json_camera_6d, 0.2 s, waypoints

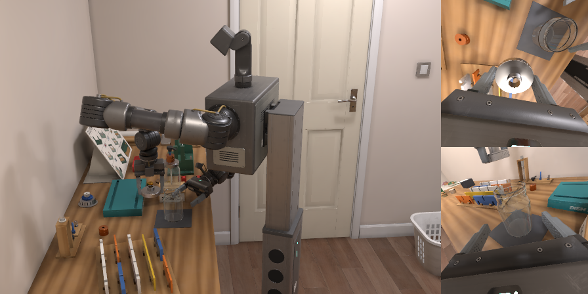R -153 216 2035, -68 48 -55, -71 -25 66, 110. L -266 165 1866, 1 93 36, 99 -6 12, 73. Base. Camera 1016, -1 -93 -37
{"right": {"position": [-0.153, 0.216, 2.035], "rotation": [-0.181, -0.838, -0.515, -0.709, -0.252, 0.659], "gripper": 0.110}, "left": {"position": [-0.266, 0.165, 1.866], "rotation": [-0.136, -0.360, 0.923, 0.991, -0.057, 0.124], "gripper": 0.073}, "base": [0.000, 0.000, 0.000]}

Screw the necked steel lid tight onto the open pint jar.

{"right": {"position": [-0.153, 0.216, 2.035], "rotation": [-0.181, -0.838, -0.515, -0.709, -0.252, 0.659], "gripper": 0.110}, "left": {"position": [-0.233, 0.147, 1.908], "rotation": [-0.110, -0.361, 0.926, 0.994, -0.048, 0.100], "gripper": 0.070}, "base": [0.000, 0.000, 0.000]}
